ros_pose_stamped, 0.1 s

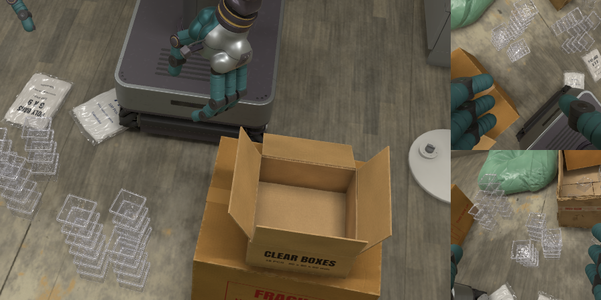R 387 -582 525, 72 30 -62, 19 -95 -25, 202, tips 0 -119 232, 37 116 235, 0 116 235, -37 116 235. L 634 44 688, 7 -33 -94, -66 -72 20, 103, tips 0 68 232, 37 -63 235, 0 -63 235, -37 -63 235. Camera 1605 171 1826, -58 -2 -82, -13 99 6
right_pose: {position: {x: 0.3869, y: -0.5820, z: 0.5250}, orientation: {x: -0.900, y: -0.037, z: -0.408, w: 0.153}}
right_gripper: {position: 0.2017}
right_thumb: {thumb_x: 0.0000, thumb_y: -0.1190, thumb_z: 0.2321}
right_index: {index_x: 0.0368, index_y: 0.1164, index_z: 0.2347}
right_middle: {middle_x: 0.0000, middle_y: 0.1164, middle_z: 0.2347}
right_ring: {ring_x: -0.0368, ring_y: 0.1164, ring_z: 0.2347}
left_pose: {position: {x: 0.6337, y: 0.0442, z: 0.6880}, orientation: {x: 0.924, y: -0.342, z: 0.091, w: 0.144}}
left_gripper: {position: 0.1034}
left_thumb: {thumb_x: 0.0000, thumb_y: 0.0683, thumb_z: 0.2320}
left_index: {index_x: 0.0368, index_y: -0.0634, index_z: 0.2347}
left_middle: {middle_x: 0.0000, middle_y: -0.0634, middle_z: 0.2347}
left_ring: {ring_x: -0.0368, ring_y: -0.0634, ring_z: 0.2347}

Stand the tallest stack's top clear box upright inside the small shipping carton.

right_pose: {position: {x: 0.3870, y: -0.5819, z: 0.5253}, orientation: {x: -0.899, y: -0.037, z: -0.409, w: 0.153}}
left_pose: {position: {x: 0.6664, y: -0.0047, z: 0.6771}, orientation: {x: 0.934, y: -0.322, z: 0.099, w: 0.117}}
left_gripper: {position: 0.1060}
left_thumb: {thumb_x: 0.0000, thumb_y: 0.0688, thumb_z: 0.2320}
left_index: {index_x: 0.0369, index_y: -0.0656, index_z: 0.2348}
left_middle: {middle_x: 0.0000, middle_y: -0.0656, middle_z: 0.2348}
left_ring: {ring_x: -0.0369, ring_y: -0.0656, ring_z: 0.2348}
